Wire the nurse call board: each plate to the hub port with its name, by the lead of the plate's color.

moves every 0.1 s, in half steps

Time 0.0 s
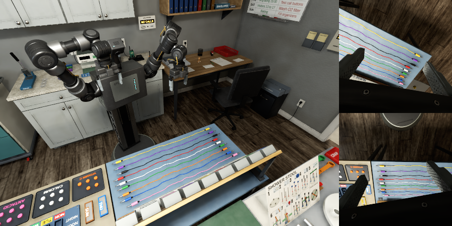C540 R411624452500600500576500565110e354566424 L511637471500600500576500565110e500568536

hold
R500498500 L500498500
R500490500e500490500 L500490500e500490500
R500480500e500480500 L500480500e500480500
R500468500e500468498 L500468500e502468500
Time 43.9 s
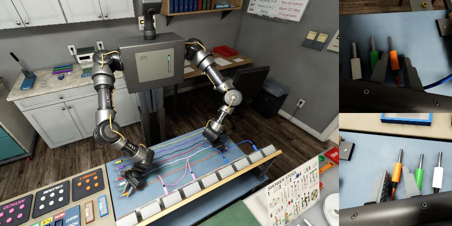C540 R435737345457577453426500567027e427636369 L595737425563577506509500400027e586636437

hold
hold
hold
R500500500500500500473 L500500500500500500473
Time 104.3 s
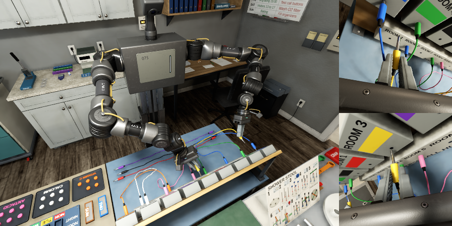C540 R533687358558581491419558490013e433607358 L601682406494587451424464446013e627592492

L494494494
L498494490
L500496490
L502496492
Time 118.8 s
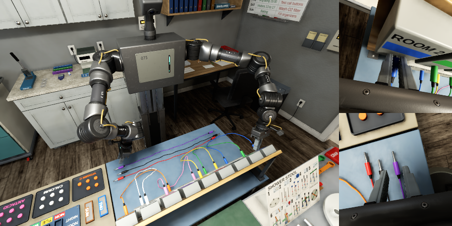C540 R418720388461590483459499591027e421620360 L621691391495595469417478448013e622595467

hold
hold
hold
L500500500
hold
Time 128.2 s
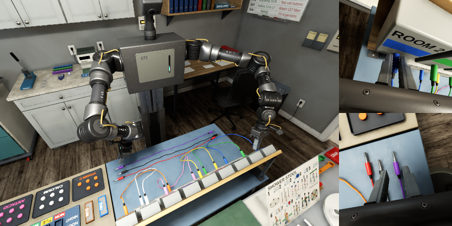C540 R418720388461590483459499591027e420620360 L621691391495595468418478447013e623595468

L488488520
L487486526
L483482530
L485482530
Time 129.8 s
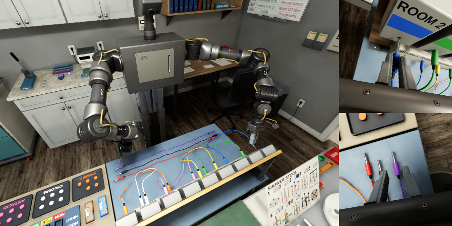C540 R418720389461590483459500591027e421620360 L618687398495594468418478448013e625593475

L502500498
L504504488
L508510484
L510512478
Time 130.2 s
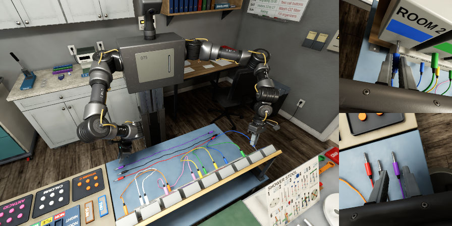C540 R418720389461590483459500591027e420620360 L619689396495595468418478448013e624594474

L511512476
L511512474
L513512472
L513514470
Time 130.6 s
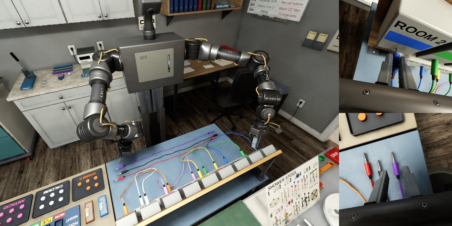C540 R418720389461590483459500591027e421620360 L620690393494595469418478448013e623595469

L517514466
L517516466
L517516466498498498500
L511512474
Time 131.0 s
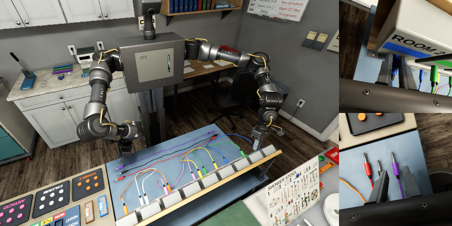C540 R418720389461590483459500591027e421620360 L621691391493595470418478448013e622596466

L510510480498500498500
L508506486498500498500
L502502494498500500500
L498498500
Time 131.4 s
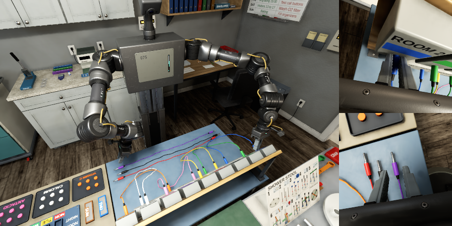C540 R418720389461590483459500591027e420620360 L621691391493595471418478448013e621596465

L496496504500500500500
L494496506
hold
R498500500 L496494506
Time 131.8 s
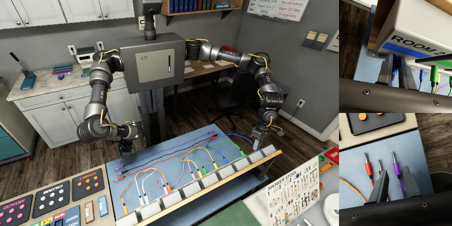C540 R418720388461590483459499591027e420620360 L621691391494595471417479448013e622596466

L496494506500500502500
hold
hold
L498496502500500500500
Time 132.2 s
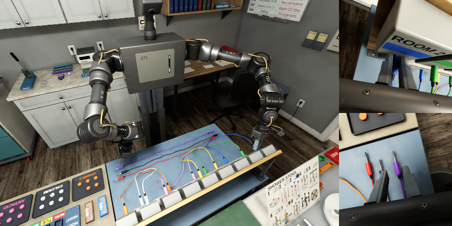C540 R418720388461590483459499591027e420620360 L621691391493595470418478448013e622596466

hold
L498496504
hold
L498498500
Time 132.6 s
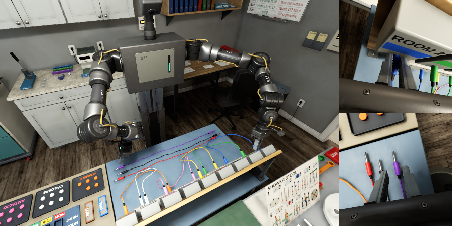C540 R418720388461590483459499591027e420620360 L621691391493595470418478448013e622596466

hold
hold
hold
L500498502500500500514
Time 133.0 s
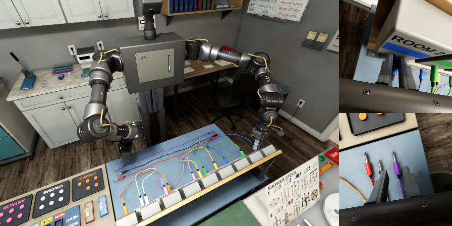C540 R418720388461590483459500591027e421620360 L621691391493595471418478448013e622596466

hold
hold
hold
hold
L494486516
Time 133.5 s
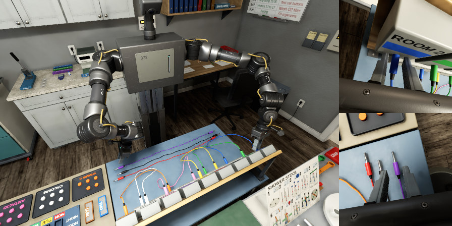C540 R418720388461590483459500591027e420620360 L621691391493595471418478448027e622596466

L485466536
L473448563504494502500
L464442581510486504500
L456462591518476504500
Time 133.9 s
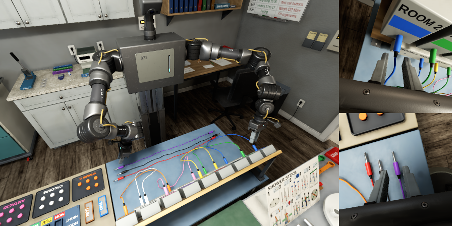C540 R418720388461590483459500591027e420620360 L617683401494596473420479444027e625591476

L450488589522470504500
L448514581526468503500
L452524571526466501500e498504490
L453532565524466497500e496504478
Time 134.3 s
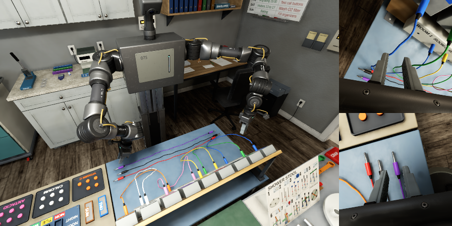C540 R418720388461590483459500591027e420620360 L607683417496599487434488426027e626590480

L453532563522464496500
L455532559520466494500
L457532559520464492500
L459534557520464490500
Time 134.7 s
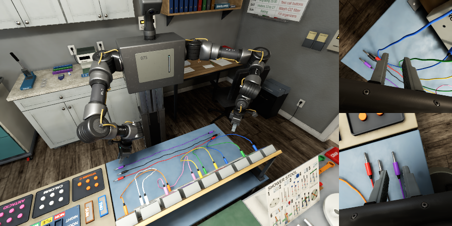C540 R418720388461590483459500591027e420620360 L599689429502600500454501411027e625593475

L459532555518464488500
L459530553516466486500e483514448
L459530555514466484500e481508442
L459530557510464482500e475516441
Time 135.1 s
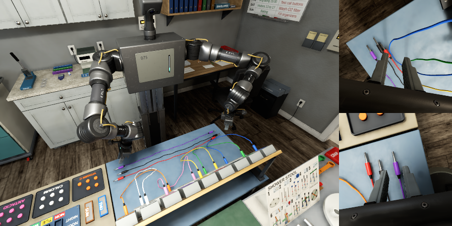C540 R418720388461590483459500591027e420620360 L591696440510599512477514404027e622596466

L459532557508464480500e471516433
L459532557506464478500e464524429
L459532555504466478500
L457532557502466478500e450546431
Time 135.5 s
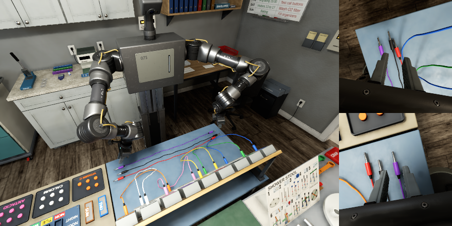C540 R418720388461590483459500591027e420620360 L583702451520596520502520402027e615601453

L459534557497466476500e442548425
L463538557493466476500e439556433
L467544555490466478500e435562443
L479552546488466478500e441562455
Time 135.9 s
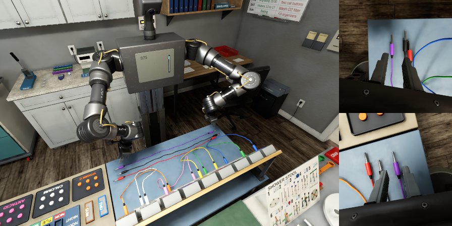C540 R418720388461590483459500591027e420620360 L575710462530593522527514405027e604612440

L495558534486468480500e451560475
L506550520486472484500e472548495
L508534510488480488500
L506518504492488494500
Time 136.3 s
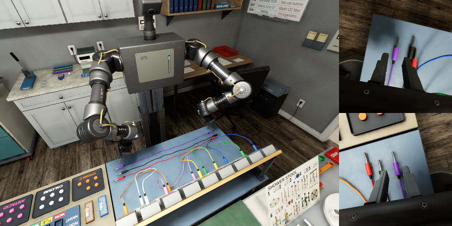C540 R418720388461590483459500591027e420620360 L575719466537591520545501411027e597622437

hold
hold
hold
R498518498496500506500 L502516500504502494500
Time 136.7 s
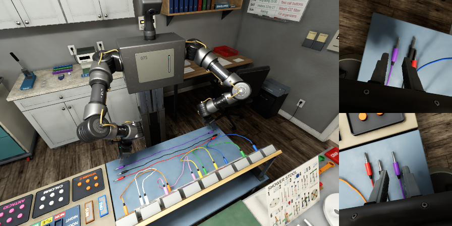C540 R418720388461590483459500591027e421621360 L575720467537591519547499412027e596623437

R496536498494500512500 L506536500508504488500
R494556498490500518500 L508554502512506480500
R492560494488498522500 L512560500512506478500
R494558496488498522500 L508558500510506478500
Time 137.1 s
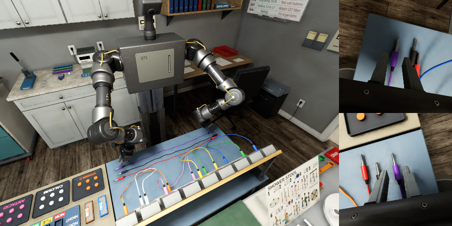C540 R417729388451585478459500591027e428630365 L577729467548585524544500410027e587632434

R496548498490500520500 L506548500508504480500
R498534500492500514500 L502534502508502484500
R500524500496500510500 L502522502506500490500
R500512500498500506500 L500512500502500494500
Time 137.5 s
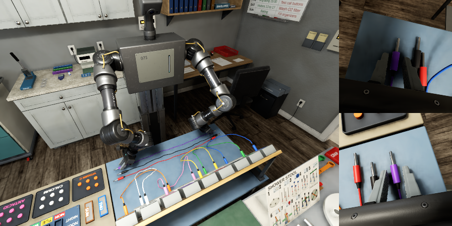C540 R416737387443578474459500591027e435639372 L578737467557577527543500410027e578641434

hold
hold
hold
R500500500500500500473 L500500500500500500473
hold
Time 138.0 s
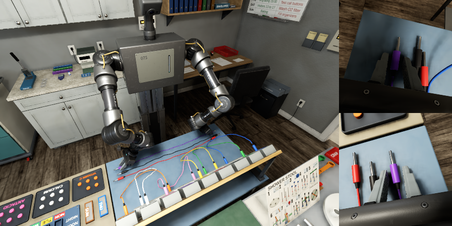C540 R416737387441577474459500591026e436639373 L578737467558577527543499410026e577642434

hold
hold
hold
hold
R500492500502498498500 L498492500500502504500
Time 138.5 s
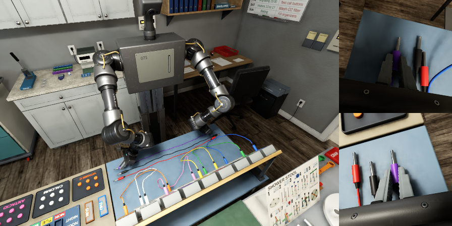C540 R416737387441577474459500591012e436639373 L578737467558577527543500410012e577642434

R502480500506496496500 L496478498500506512500
R504472500512492490500 L494464492500510520500
R506474502518488484500 L488458486501514528500
R508478500522484480500e451448459 L484456480499518534500e564430503
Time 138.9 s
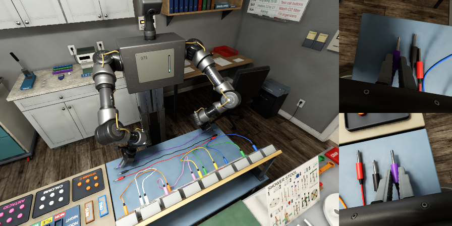C540 R417733388449583477453495588012e431634368 L576731465548585523535505407012e584634433

R510478498526484479500 L477458474499518536500
R514478498526484477500 L473460469497516536500
R518478498526484477500e409458472 L471460463497516536500e579444546
R520478494523484475500e394468480 L469458459495516536500e583454566
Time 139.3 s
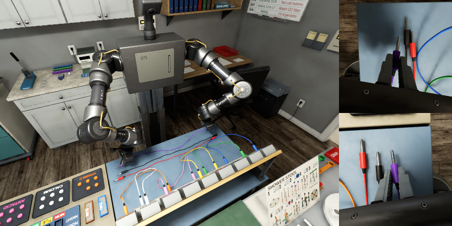C540 R420728387464593488442489581012e419624361 L571722458528594517522510403012e598621437

R522478492521484476500e388474490 L467458457493516536500e578464576
R524478491521484474500e390476498 L465456453491516536500e565462569
R526478491521484474500e396480506 L463456451491516536500e555460557
R528478489521486472500e404480508 L461456449489516534500e541458545
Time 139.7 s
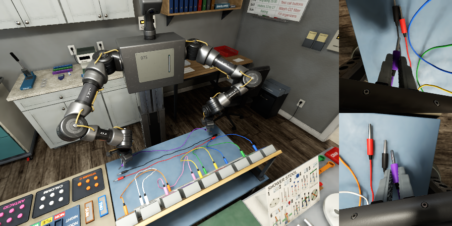C540 R425724385482598499432488572012e398620360 L564714449506599509509508401012e610614450

R530476487519486470500 L455456443487516534500
R532476487517486470500 L449456441485516534500
R534476487515484470500 L443454439483516534500
R536474485513484468500 L435454433481516532500
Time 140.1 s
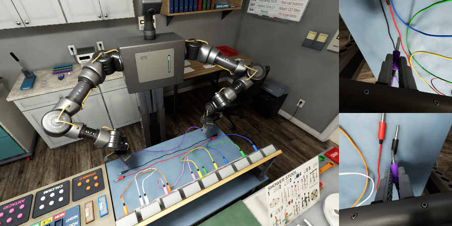C540 R432719383501600509423495564012e384615362 L554705437484599499497498400012e616608456

R540472485511484468500 L426456430477516529500
R542472483509484466500 L416460426474516523500e492502480
R544472481505484466500 L410462426470516519500e479506466
R546468477499484466500 L406464424470518513500
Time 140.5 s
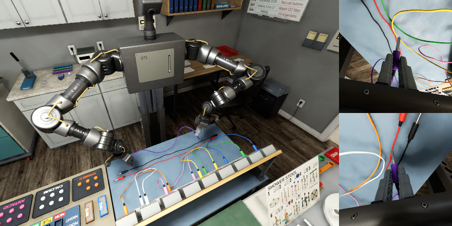C540 R440714379522596516417510555012e375611364 L538697423469594484487480403012e614607453

R548468477493484468500 L406468428470518509500
R549468475489482468500 L408470426470518503500
R551468475485482470500 L412470424468516499500
R551470473481482474500 L420470418470518495500
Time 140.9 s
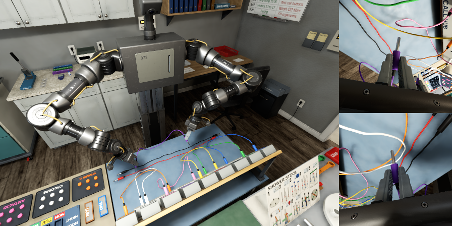C540 R450707374540591512415531543012e370610366 L520691408466589470476460411012e605610441

R551470471479482476500 L428470412472518493500e436494427
R551474469476480481500 L438470403472518491500e438484431
R551478465474480483500 L450472397474518489500
R551486461474480485500e520504492 L466474393476518487500
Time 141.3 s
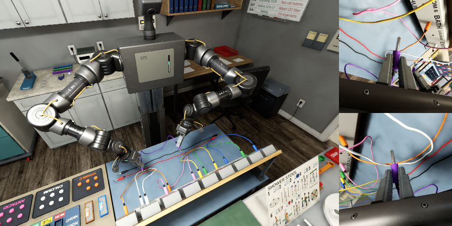C540 R460703368550586504416548525012e371610366 L509686389467585458462448424012e593608427

R549494455474480487500e524504489 L478474388478518486500
R547504447472480489500 L487478384480518486500
R545514441470478491500 L495484384482516486500
R543524431472480493500 L506494386484514488500
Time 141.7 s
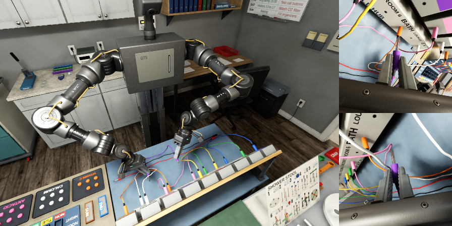C540 R469704357557582496418557503012e376612364 L506682366470582451449443436012e585605420

R542534423476480495500 L518510390486512490500e472494481
R536534427482486496500 L526522405490508492500e476504487
R529528443 L526524429
R517518464 L521520460
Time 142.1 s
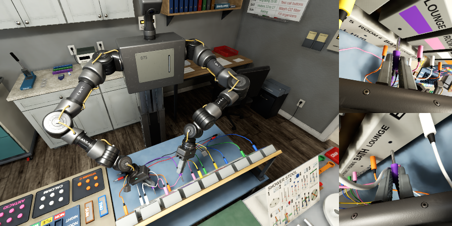C540 R476710344559580492419558490012e385616362 L511686349471580448443442442012e580605417

R508508484
L502502500500500500500
L500498502
hold
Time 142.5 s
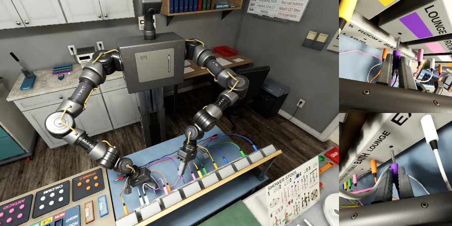C540 R476711343559580492419558490012e387617362 L511686348471580448443442442012e580606417

hold
hold
hold
hold
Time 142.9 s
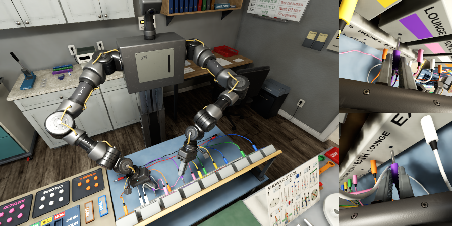C540 R476711343559580492419558491012e387617362 L512686348471580448443442442012e580606417

hold
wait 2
R500500498
R502502496 L502502498
R506504492502498500500 L504504494500502500500
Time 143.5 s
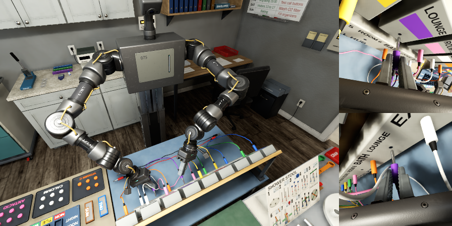C540 R476711343559580492419558491012e387617362 L512687348471580448443442442012e580606417

R508508486 L508508486
R512510478 L510510480
R513512474 L513514476
R513514472 L515514474
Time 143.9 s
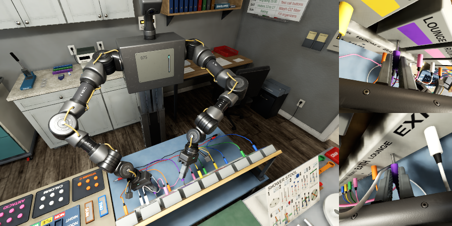C540 R478713339559580494419558490012e391618361 L513688344470581449442442442012e578607416

R513514472 L515514472
R515516468 L515516470
R515518464 L517518466
R519520460 L519520462
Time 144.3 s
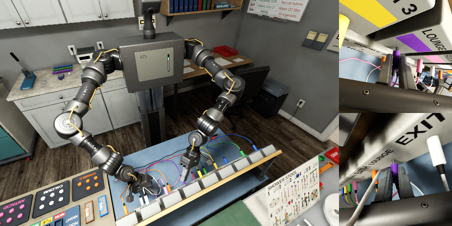C540 R479714337559580495419558490012e395620361 L515690341470581449442442443012e576608416

R517520462 L517518464500498500500
R515516468 L513514472
R513514470498502498500 L515514472
R511512474 L513512476
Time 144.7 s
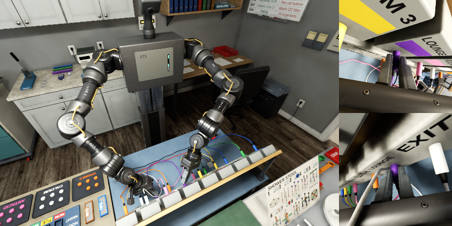C540 R480715335559580496420559490013e397621361 L515691340469581450442442443012e575609415

R506506486500502500500 L510506488500498500500
R502502494500502500500 L504502496
R500498498 L502500502
R500498500500500500500 L502498504500498500500
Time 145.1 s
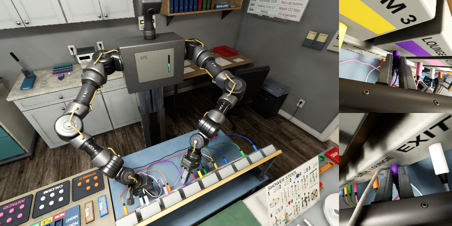C540 R480715335559580496420559490012e395620361 L515691340468581450443442442012e577609416

R500498500
hold
hold
L500500502500500500500
